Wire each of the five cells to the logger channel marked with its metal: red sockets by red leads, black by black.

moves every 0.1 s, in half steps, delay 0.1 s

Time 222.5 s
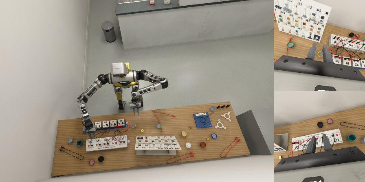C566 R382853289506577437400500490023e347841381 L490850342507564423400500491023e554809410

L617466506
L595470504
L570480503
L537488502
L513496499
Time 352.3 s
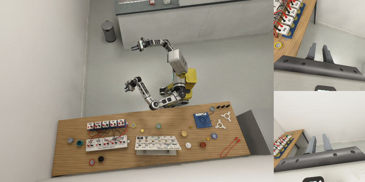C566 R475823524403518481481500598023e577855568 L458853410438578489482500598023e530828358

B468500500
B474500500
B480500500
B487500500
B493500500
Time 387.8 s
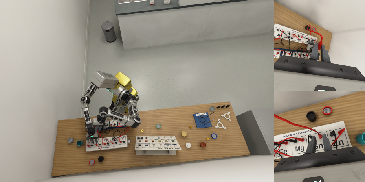C566 R373894283507577437401500489023e346852387 L405805297461576448414449490011e482808316

R477394545500508500500
R461408564500516500500e440448541
R443428584500522500500e427454560
R431444597500526500500 L496502501498500499500
R424456605502530499500 L479518500496498493500
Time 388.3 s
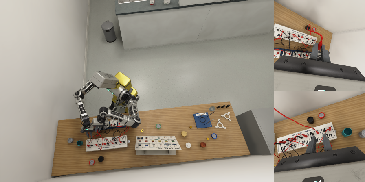C566 R364870300499577436400500502023e330840400 L405805297461576448414449490011e482808316

R422462607502530499500 L456540500494496486500
R420464606500530500500 L431560501489496480500
R420464606500532500500e450480590 L414576503484496475500
R421464609502532501500e458480590 L410584508480498474500
R421464609502532499500e466480592 L413586513479500473500
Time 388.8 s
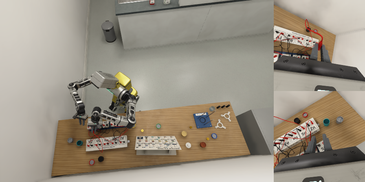C566 R344859328481577439404500529023e315835423 L389819298475576440407463492011e465807316

R424464607502530499500 L417588520478502475500
R422462607502530501500 L418588527477504479500e405508519
R422464607500532500500 L422590534474508480500
R427464604500530500500 L425588539472510482500
R438470586502524499500 L429590546474514482500
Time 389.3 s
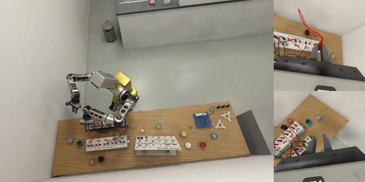C566 R324849357465577446416500555023e310832448 L368842305488564425401483501011e439810321

R455478564502518499500 L433588554473516484500
R476490535 L438582557474520489500e420530540
R490498512500504500500 L443578561476520491500e428532542
L456580554479518494500e437538538
L467586543485514496500e447544533
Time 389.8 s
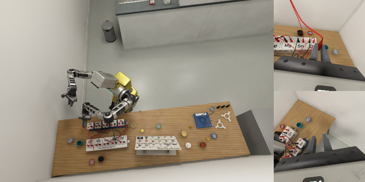C566 R316845368460577451423500563023e310832455 L351865319482546413402497519011e418820331

L480590526492510498500e464548519
L490590512e474550509
L497580503500502500500
L499564502
L500536500
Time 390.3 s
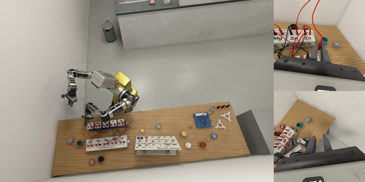C566 R316845368460577451423500564023e310832455 L347887324477541412403499525011e411832335

hold
L502500501
hold
hold
hold
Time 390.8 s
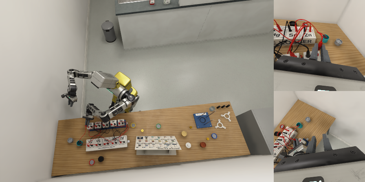C566 R316845368460577451423500563023e310832455 L348890324477542412403499525011e411833335

hold
L500512500
L500524500
L499528502
L500524500
L500518500
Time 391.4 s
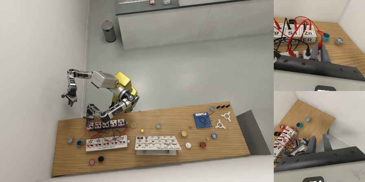C566 R316845368460577451423500563023e310832455 L348895324477542412403500525011e410836335

L500514500
L500514500
L500512500
L500508500
hold
